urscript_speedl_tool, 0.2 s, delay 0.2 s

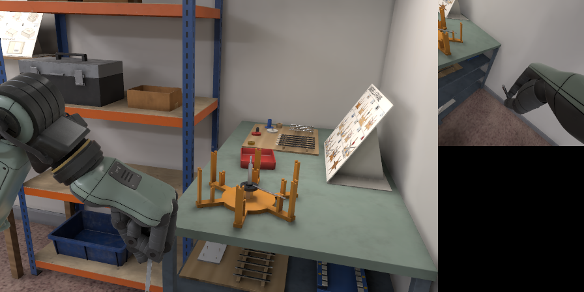R -92 323 456, 4 99 12, 100 -3 -6, 0, tips 20 46 148, 22 66 150, 8 54 76, -13 51 67. Base. Camera 470, 1 32 95, 100 -3 0

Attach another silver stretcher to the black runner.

speedl(in_tool([0.000, 0.000, 0.000, 0.00, 0.00, 0.00]), a=5)
rq_move(255)
set_thumb([0.000, 0.000, 0.000])
set_index([0.000, 0.000, 0.000])
set_middle([0.000, 0.000, 0.000])
set_ring([0.000, 0.000, 0.000])
set_base([0.000, 0.000, -0.44])
